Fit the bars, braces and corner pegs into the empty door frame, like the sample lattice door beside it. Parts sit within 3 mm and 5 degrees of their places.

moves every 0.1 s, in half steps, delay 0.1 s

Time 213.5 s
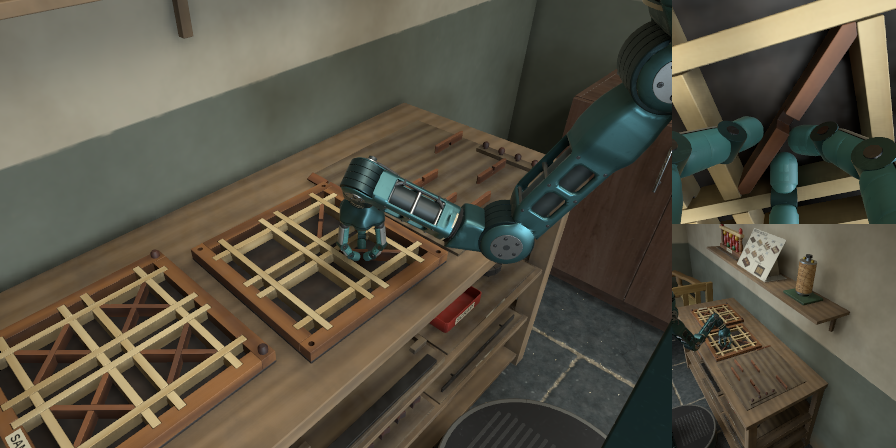C536 R513676463502600503497503400016t500476653i511506652m489506652e573637431

Rt500501500
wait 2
R500476500i510506501m490506501
R503456503t500495500i514508501m486508501
R522456515503506500500
R546468530507514498500
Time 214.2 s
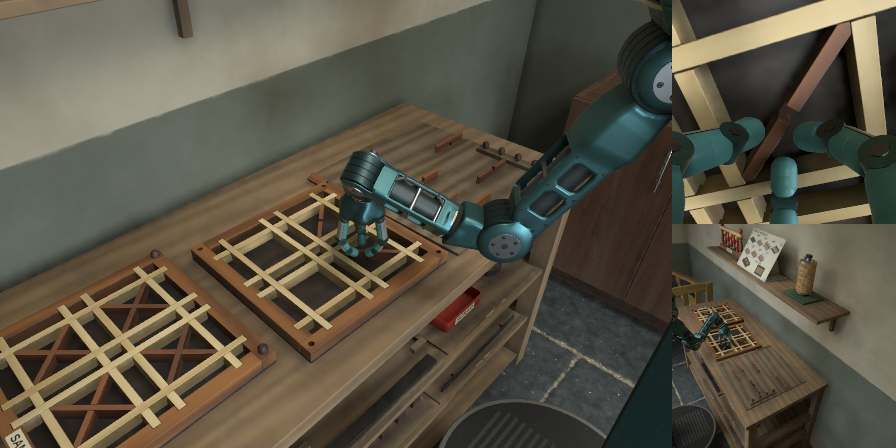C536 R513671463502600503497503400026t500476653i517510653m482510653e572637431

R569478544510522498500
R580482552511526500500
R585484556513528498500
R585486556513528495500
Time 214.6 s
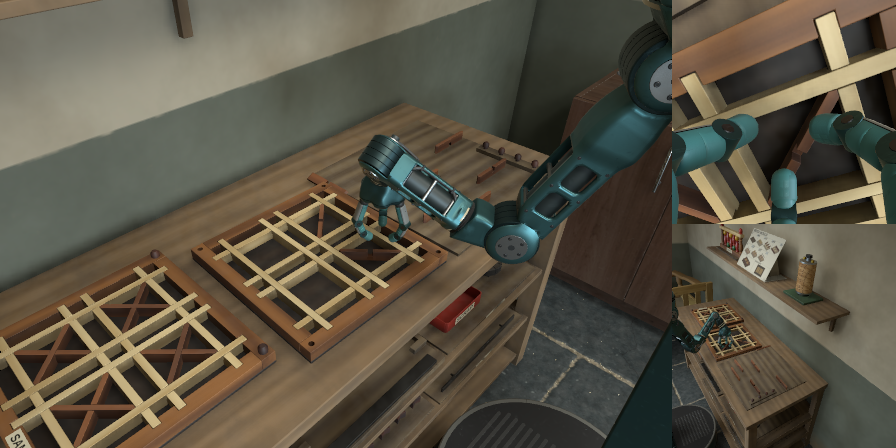C536 R526666471503600509483510402040t500471653i524514653m475514653e578639433

R585490556513526495500
R586494555513526495500
R585496556513526495500
R585498556513528493500
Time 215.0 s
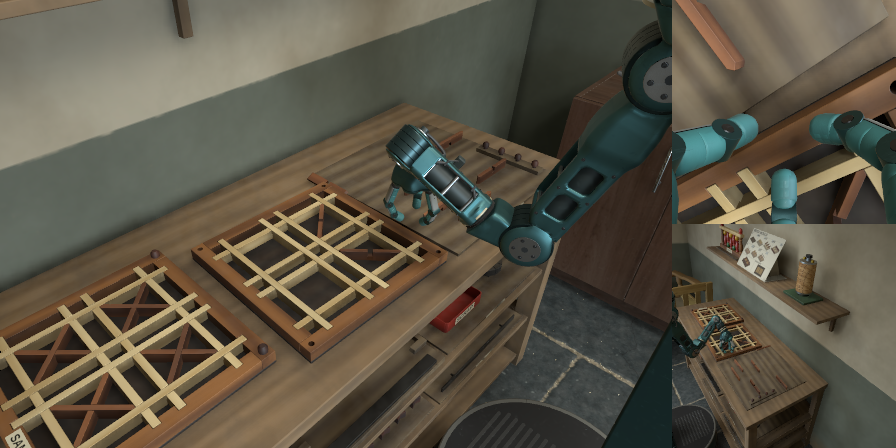C536 R544663483507598517465519408041t500471653i524514653m475514653e586642434

R586502557513528493500
R585504556513528493500
R585506556513526493500
R582508556511526491500
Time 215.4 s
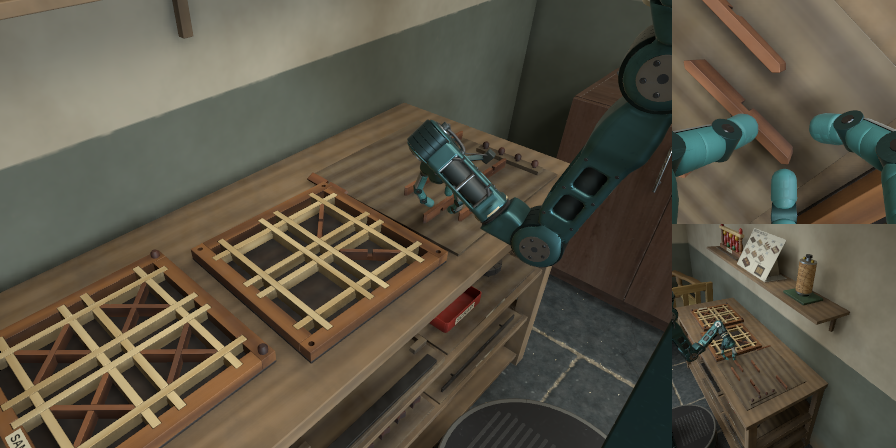C536 R562663495515596523448528419041t500471653i524514653m475514653e593644436

R573510548510524493500
R559510540508518494500
R542512529507514496500
R527510518504510496500
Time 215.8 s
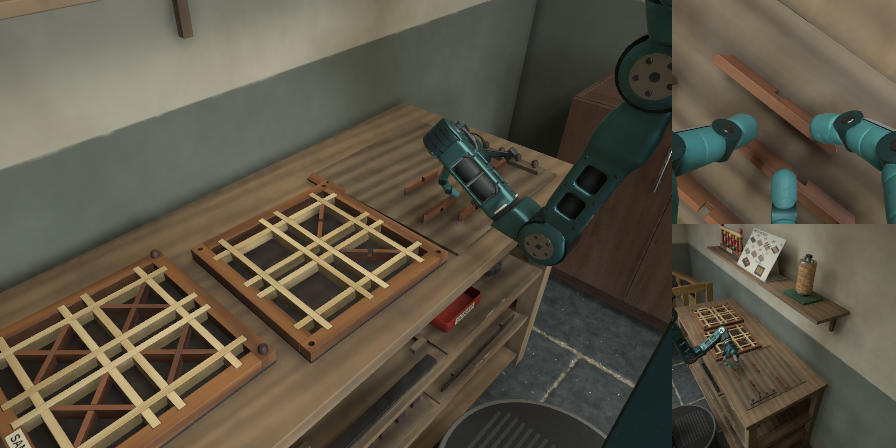C536 R577665506524594526437535431041t500471653i524514653m475514653e597644437

R514506508
hold
hold
hold
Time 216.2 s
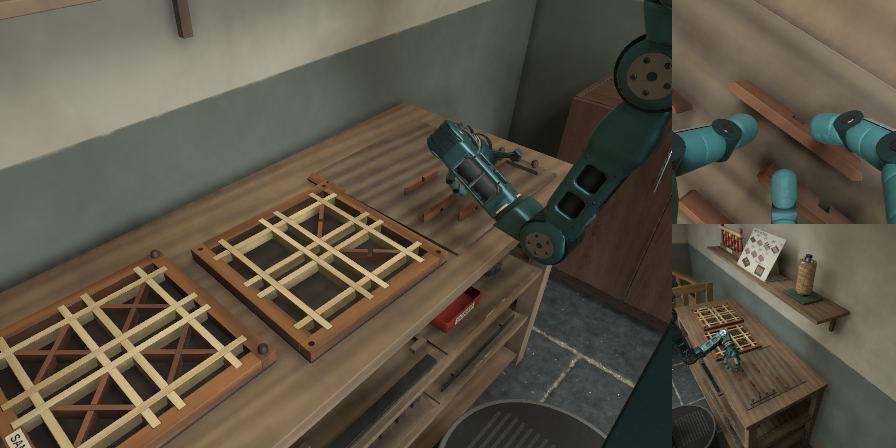C536 R581667508527593526435538434041t500471653i524514653m475514653e597644438

hold
hold
R497500500
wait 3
Rt500488500i492495500m508495500
hold
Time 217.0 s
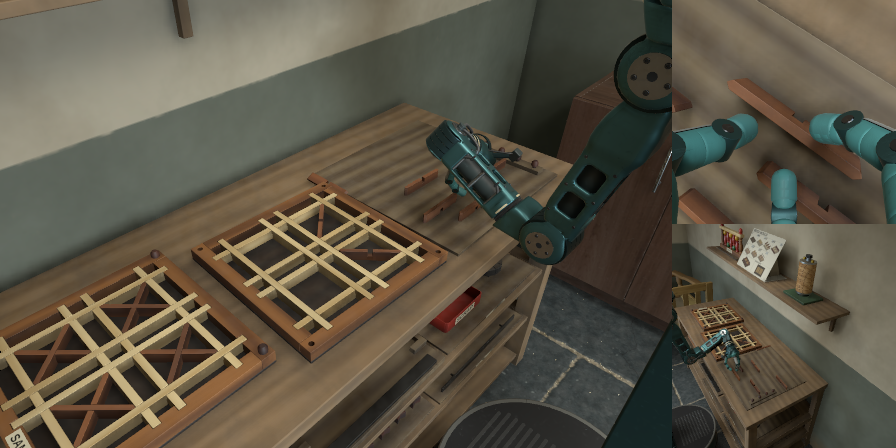C536 R581667508527593527435538434041t500471653i524514653m475514653e597644438

Ri492495500m508495500
Ri496498499m505497499
hold
hold
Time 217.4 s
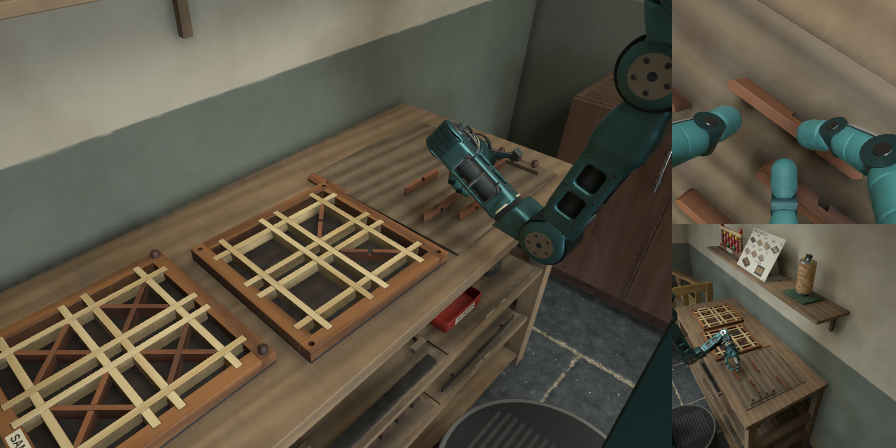C536 R581667508527593527435538434035t500460653i516509653m484509653e597644438

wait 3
R500512497
R500524494
R500532494
R500530497
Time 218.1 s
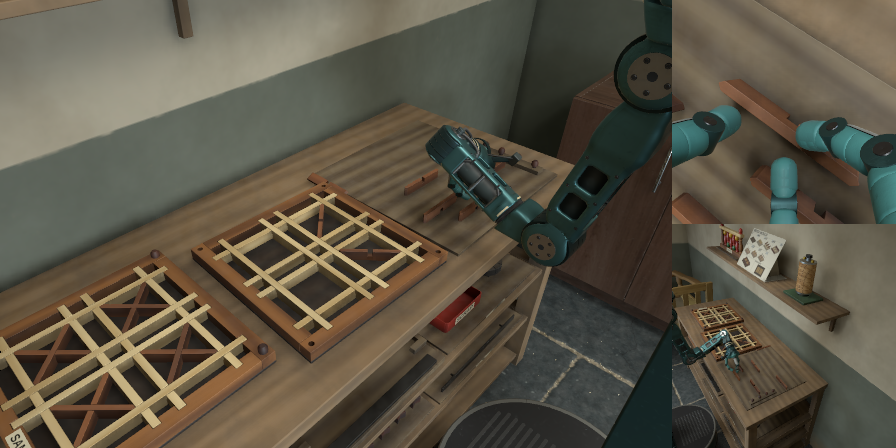C536 R581670508527593527435538434034t500460653i516509652m485509652e598644437

R500524500
R500516500
R500508500
hold
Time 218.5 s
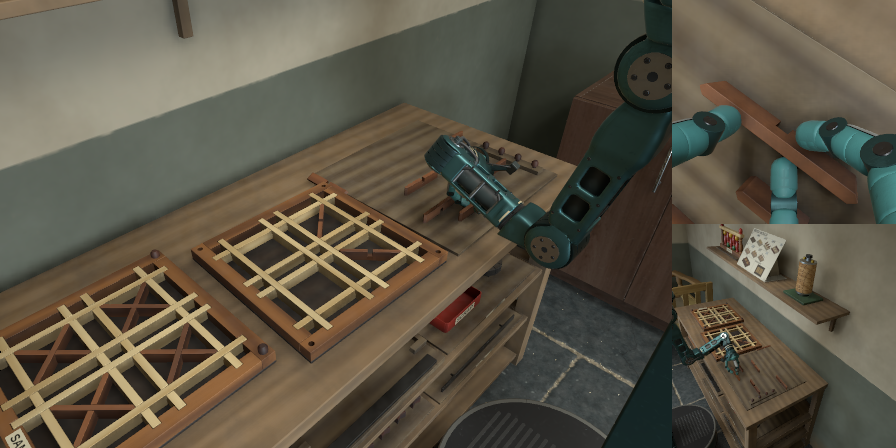C536 R581674507527593527435538434034t500460653i516509652m485509652e599645436

R500500500
hold
Ri495497500m505497500
hold
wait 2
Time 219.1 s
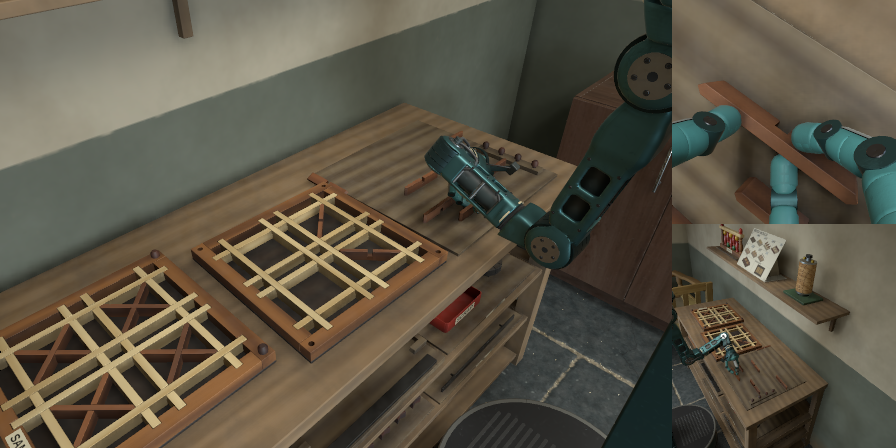C536 R581674507527593527435538434030t500460653i513507653m488507653e599645435

Ri496498499m503498499
Ri494497499m505497499
Ri493496498m506497498
Ri492496497m507496497
Rm508496496
Ri492495495m508495495
hold
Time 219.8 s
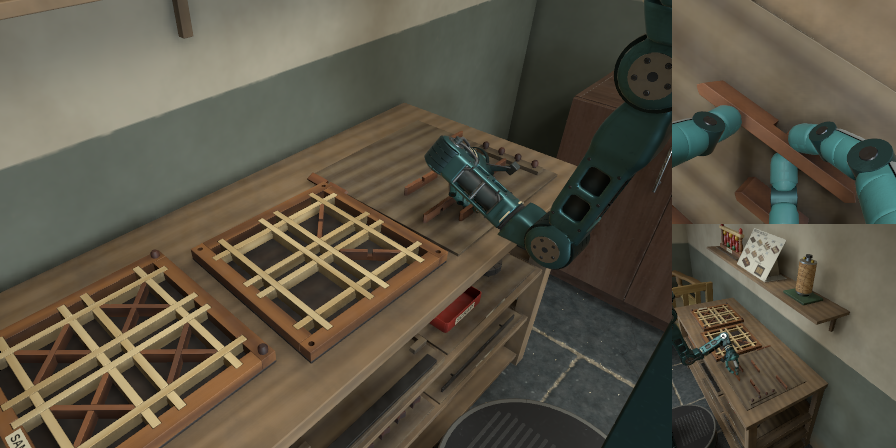C536 R581674507527593527435538434028t500460653i511506654m489507653e599645435

hold
R500492500
R500484500
R500472500
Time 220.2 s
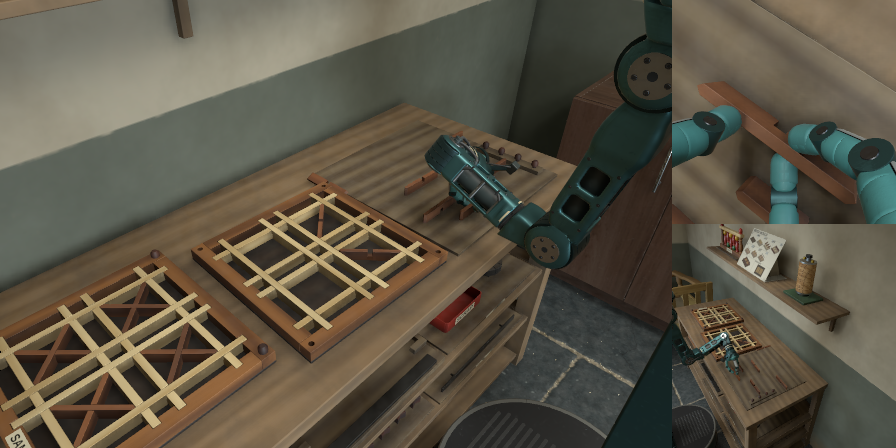C536 R581673507527593527435538434027t500460653i511506653m489506653e599645436

R500464500
R500464500
R500472500
R500484500
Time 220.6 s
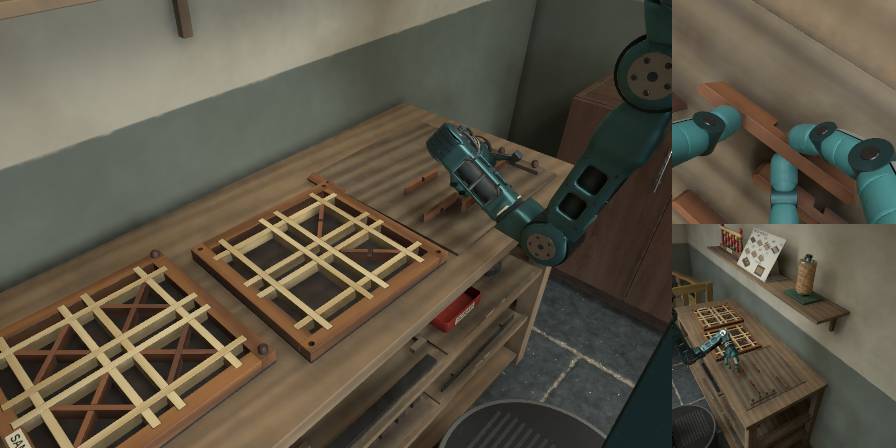C536 R581667507526593527435538434027t500460653i511506653m489506653e598644437

hold
hold
hold
R486490489500494500500
R467480477500488500500
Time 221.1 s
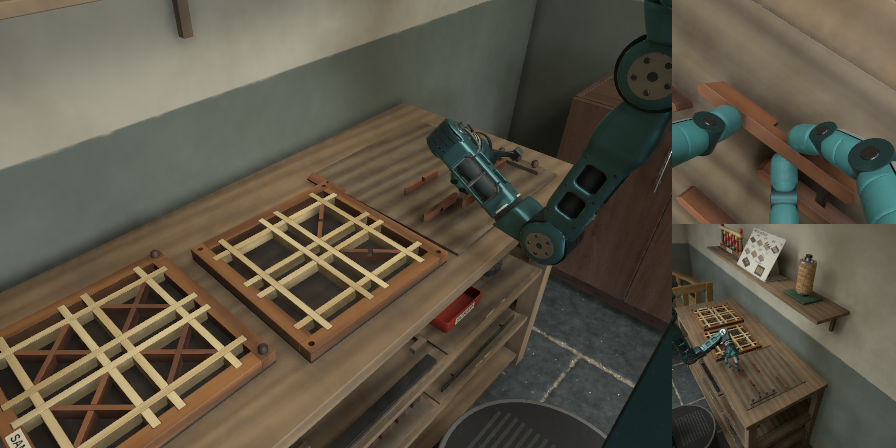C536 R581665507527593527435538434027t500460653i511506653m489506653e597644437

R445478459500482500500
R428480448500476500500
R419484440500472500500
R417486440500472500500
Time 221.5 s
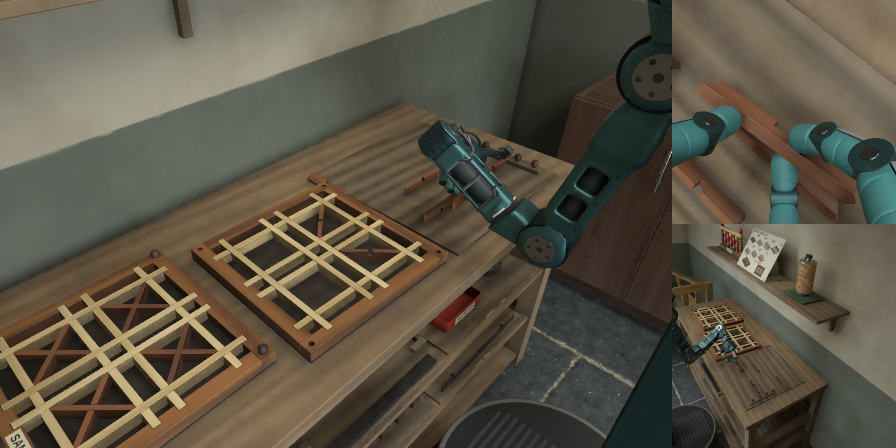C536 R571661500523593530443538427027t500460653i511506653m489506653e595644435

R415492438499472499500
R417496440497472500500
R417502440499472501500
R417504440499472501500
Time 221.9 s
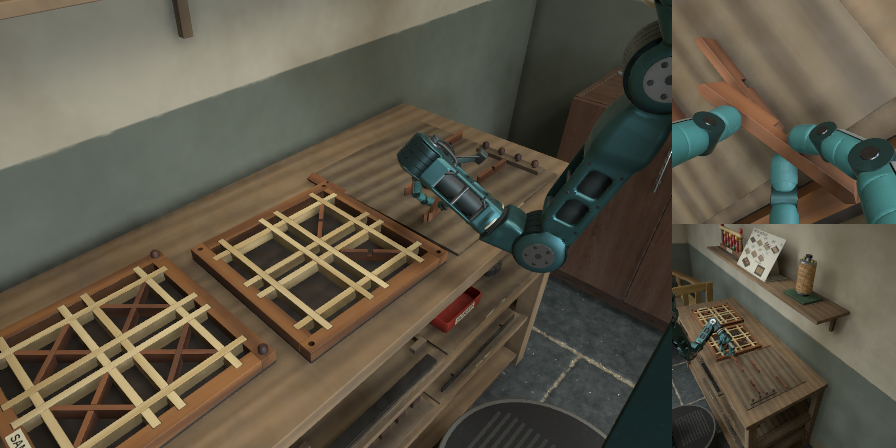C536 R553659487518592534460538417027t500460653i511506653m489506653e590643432

R418508438500472500500
R419512440500472500500
R418516441500472500500
R421520444497472500500
